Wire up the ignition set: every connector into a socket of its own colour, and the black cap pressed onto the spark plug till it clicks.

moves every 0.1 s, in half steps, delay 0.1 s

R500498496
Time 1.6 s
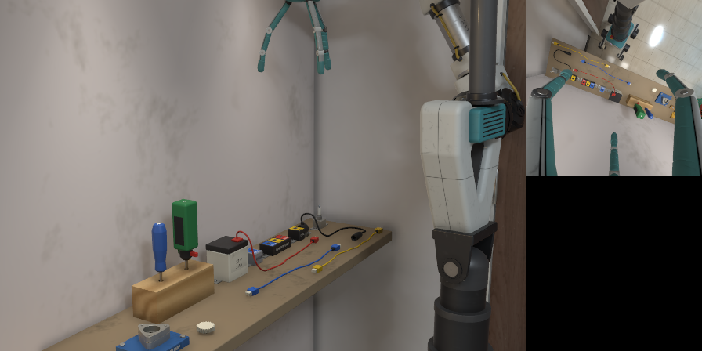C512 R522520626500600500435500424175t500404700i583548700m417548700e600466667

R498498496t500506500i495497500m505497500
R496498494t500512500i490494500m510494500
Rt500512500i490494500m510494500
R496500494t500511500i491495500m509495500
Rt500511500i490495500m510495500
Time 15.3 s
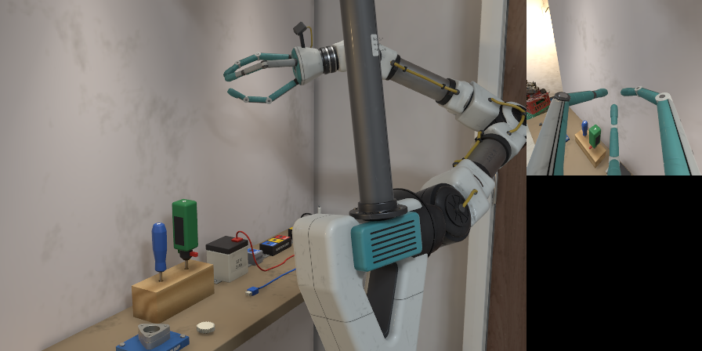C512 R483527612403520489498540592030t500479700i519511700m481511700e633554606

hold
R503502488
hold
hold
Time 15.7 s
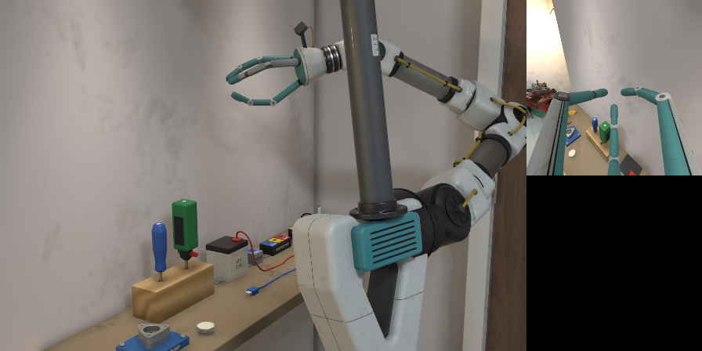C512 R484528609404523486497544590030t500479700i519511700m481511700e633554606

R498498496500500500500
hold
R498500496498500500500
R502520496494498496500
R504546496491496489500e501530510
R506576496485494483500e501546516
R508596499480492478500e499550518
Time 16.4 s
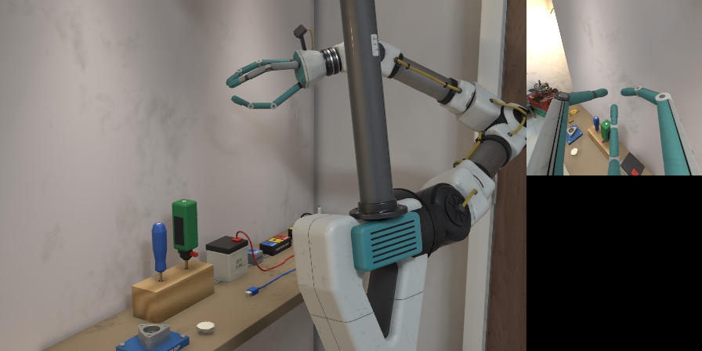C512 R484533609405525484497547588030t500479700i519511700m481511700e633557607

R508610499478490474500
R510618499476490472500
R510624497476490470500
R510628497474490470500
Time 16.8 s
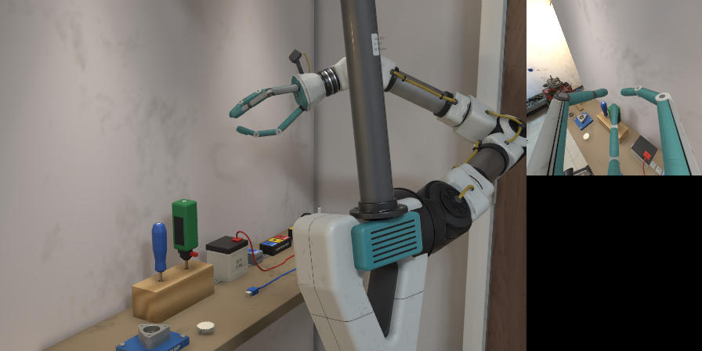C512 R486552609410536475500558582030t500479700i519511700m481511700e632563609

R510628497474490468500
R510628499474490468500
R508626499474492468500e487508511
R508628499474492468500e485508513
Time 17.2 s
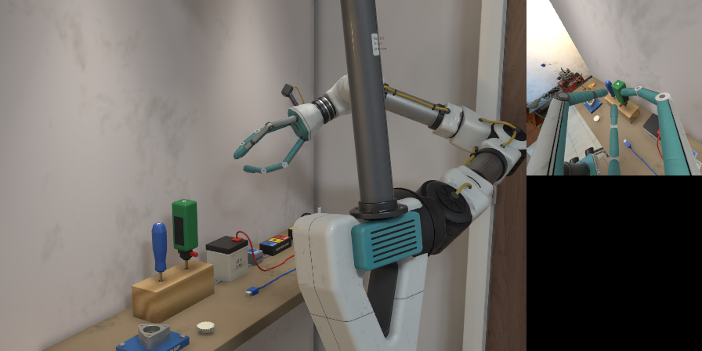C512 R488574608419546464507569572030t500479700i519511700m481511700e631566611

R508626497476492470500e479506516
R508628499476492468500e472504520
R508628499476492468500
R508628499476492468500
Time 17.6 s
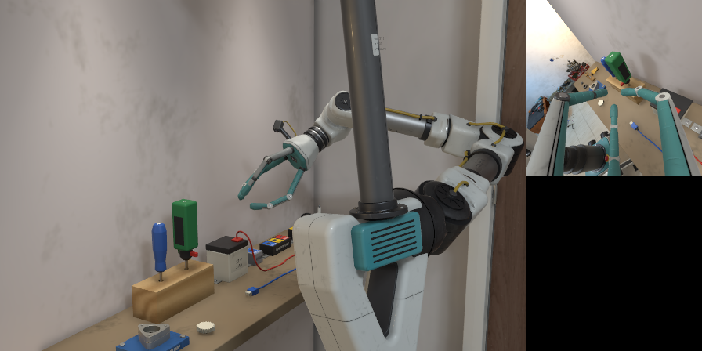C512 R490596608430553453517577562030t500479700i519511700m481511700e627566614

R510626497476492468500
R510622499478492470500
R512610497480494472500e458506527
R512598497484494477500
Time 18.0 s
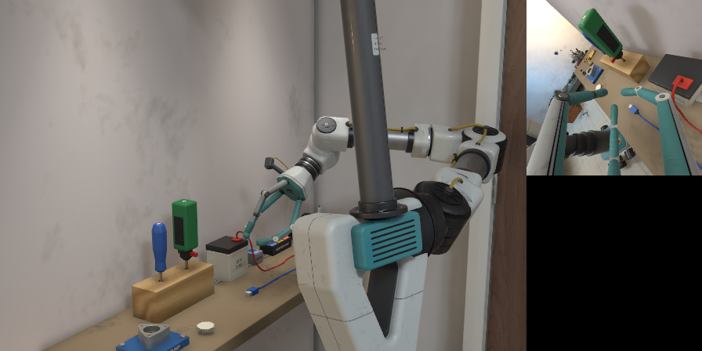C512 R493618607442557442528581552030t500479700i519511700m481511700e620568619

R512580497487496481500
R510566497491496485500
R508544497
hold
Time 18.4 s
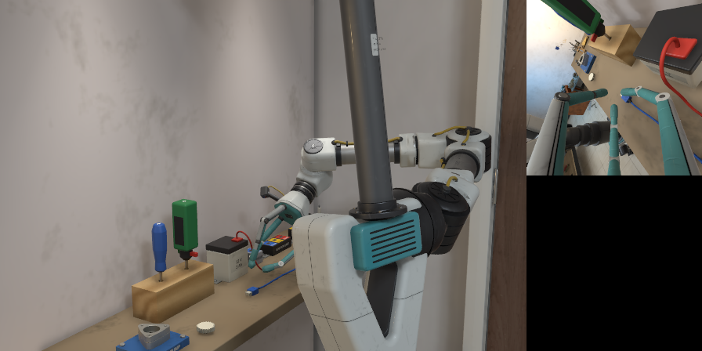C512 R495631607450558436535581546030t500479700i519511700m481511700e615569621

hold
hold
R493512491498498500500
R485526487496496500500
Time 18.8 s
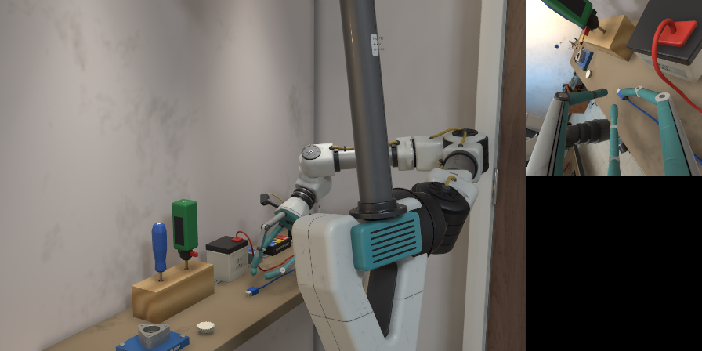C512 R496634607451558436536581546030t500479700i519511700m481511700e615569621

R481538483496494500500
R481538483
R485532483
R487524487t500503500i497499500m503499500
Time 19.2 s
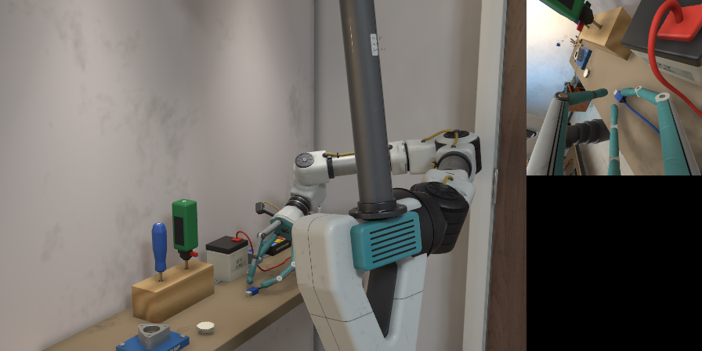C512 R493639604452557433535582545030t500479700i519511700m481511700e610571624

R491516491500500500500t500504499i495497499m505497499
R494508494t500512496i486492495m514492495
R498504496t500504500i497498500m503498500
Rt500503499i494497498m506497498
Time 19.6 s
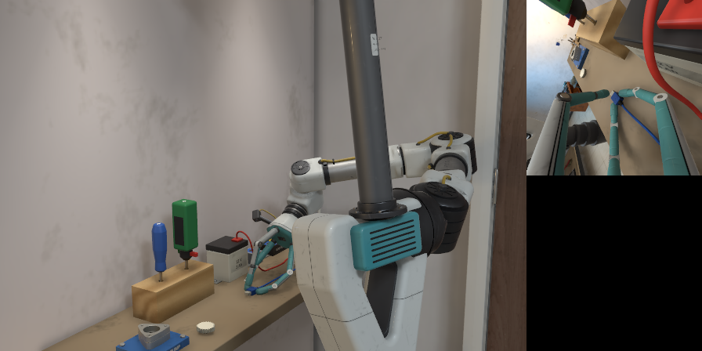C512 R492642603452557433534582545015t500488697i514506698m486506698e609572624

Rt500509497i482492493m518492493
R500500498t500513495i478489491m522489491
Rt500516493i472487487m528487487
Rt500515493i469487485m531486485
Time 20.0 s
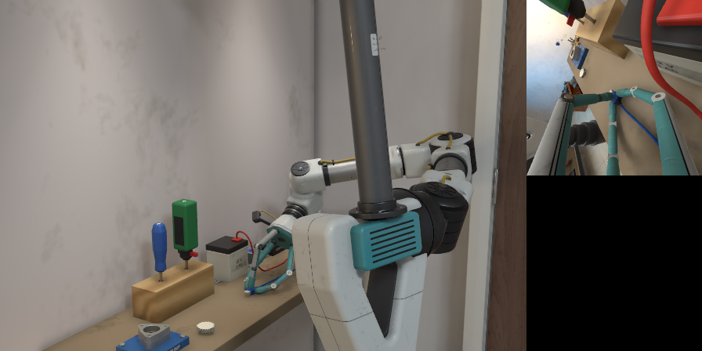C512 R492643603452557433534582545009t500493696i513503698m487503698e609572624

Rt500514494m531487485
Ri469487485
R500486496t500512495e496490500
R500474496i468488485m531487485e500488498
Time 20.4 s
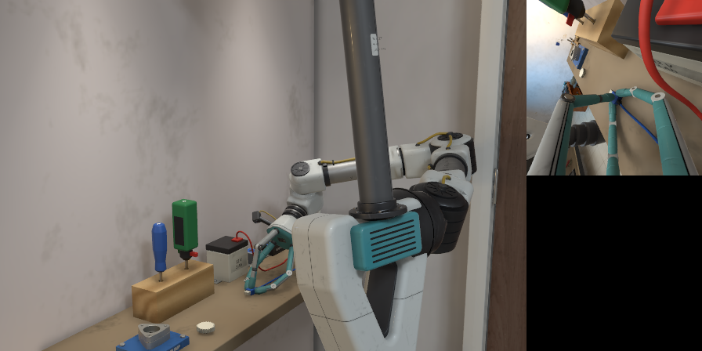C512 R492643603452557433535582545007t500495694i512503697m488503697e609572624

R500454496
R500442496m532488485
R500434498
R500438498
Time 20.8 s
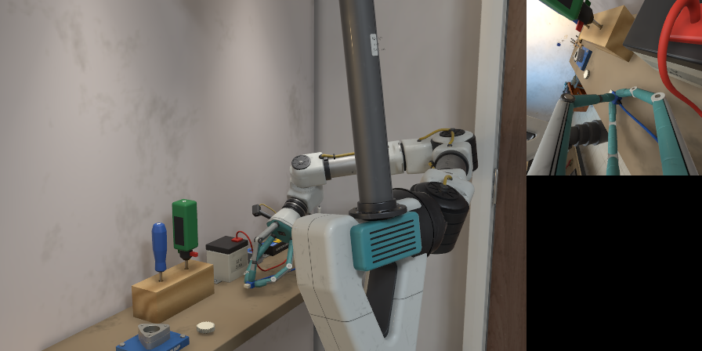C512 R492635603452557433535582545007t500495694i512503697m488503697e610569623

R500454498t500512496
Ri468489485
hold
Ri467489485
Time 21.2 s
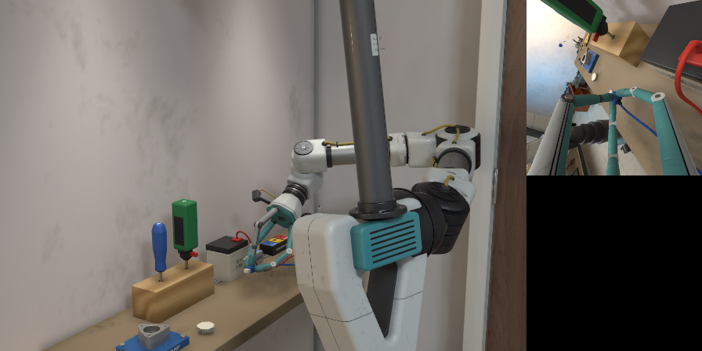C512 R492629603452557433535582545007t500495695i512503697m488503697e611568623

Rm533489485
hold
R500490500506498502500t500511495
R499476508515494509500m533488484
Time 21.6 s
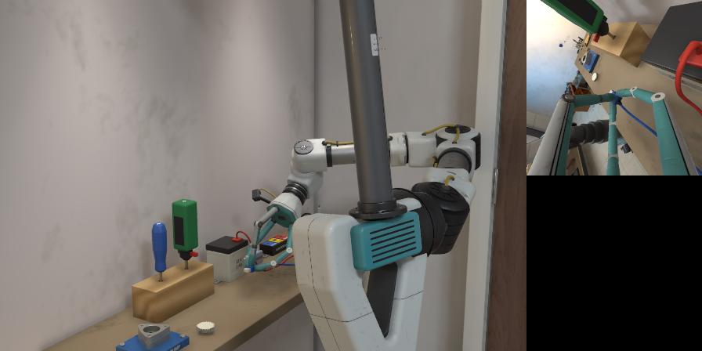C512 R492629603452557433535582545007t500495695i512503697m488503697e611568623

R499462514525490514500
R501456518533486516500t500510496i467489484m533489484
R501456516537486517500e515480489
R501458518541484519500m534489484
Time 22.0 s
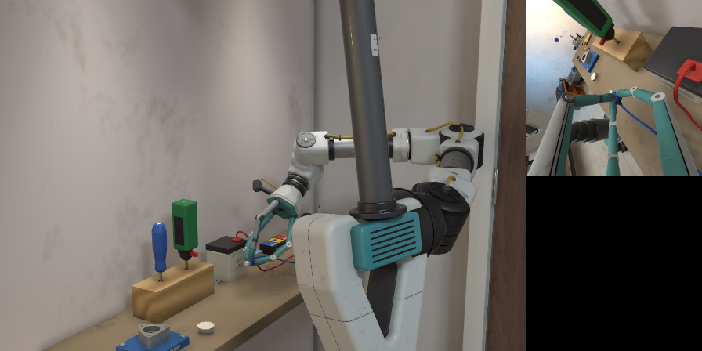C512 R492624606452562438526577558007t500495695i512503697m488503697e613566621

R501458518541484519500i466489484
R501462520541482517500
R500464524541482515500i466490484
R500468526541482515500
